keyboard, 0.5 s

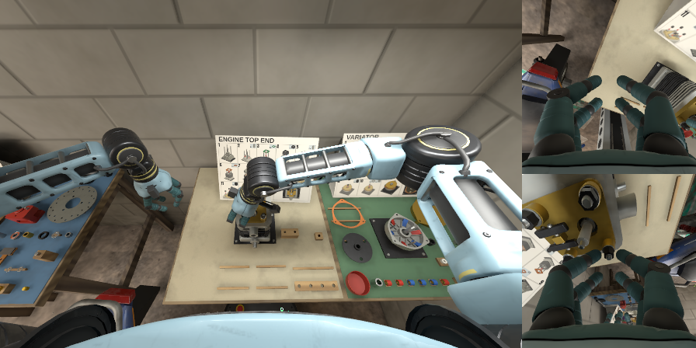R -70 504 243, -33 94 8, -24 0 -97, 19, tips 19 -17 131, 19 17 131, -19 17 131, -19 -17 131. L -285 476 268, 0 100 -1, 90 0 43, 19, tips 19 18 131, 19 -17 131, -19 -17 131, -19 17 131. Base. Head 0 52. Camera 1527, 0 79 62, 100 0 0

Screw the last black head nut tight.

R> s1 q2 x19 thumb 0 2 0 index 0 -5 0 middle 0 -4 0 ring 0 4 0
